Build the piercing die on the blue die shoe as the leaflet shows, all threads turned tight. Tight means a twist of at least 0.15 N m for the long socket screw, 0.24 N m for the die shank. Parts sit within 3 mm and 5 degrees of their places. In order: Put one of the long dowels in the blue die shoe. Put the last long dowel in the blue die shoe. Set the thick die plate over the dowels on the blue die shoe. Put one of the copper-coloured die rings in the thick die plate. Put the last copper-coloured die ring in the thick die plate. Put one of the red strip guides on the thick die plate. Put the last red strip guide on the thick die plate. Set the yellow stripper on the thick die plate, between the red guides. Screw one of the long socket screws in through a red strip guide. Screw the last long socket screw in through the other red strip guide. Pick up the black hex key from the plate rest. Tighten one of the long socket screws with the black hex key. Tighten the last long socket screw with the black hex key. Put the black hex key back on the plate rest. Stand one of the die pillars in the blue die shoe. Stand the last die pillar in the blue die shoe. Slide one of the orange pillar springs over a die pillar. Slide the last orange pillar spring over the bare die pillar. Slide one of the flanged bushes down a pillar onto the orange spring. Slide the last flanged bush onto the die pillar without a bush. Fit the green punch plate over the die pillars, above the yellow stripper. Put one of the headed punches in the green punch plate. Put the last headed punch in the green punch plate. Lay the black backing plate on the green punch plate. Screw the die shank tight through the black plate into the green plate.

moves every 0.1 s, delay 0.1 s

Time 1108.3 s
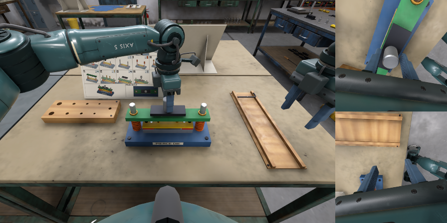C543 R583569318499600500525500403062e630533262 L501583345501600501521500402043e434529309 E500543

L500500500500500500460
L500500500500500500466
hold
hold
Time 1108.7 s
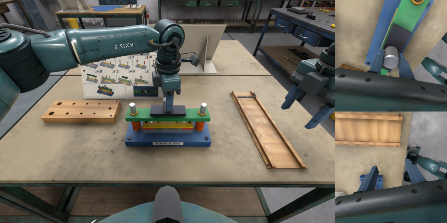C543 R583569318499600500525500403062e630533262 L501583345501600501521500402031e435529309 E500543

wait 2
L500500499500504500500
L500500499500523500500
L500500499500544500500
L500500499500555500500
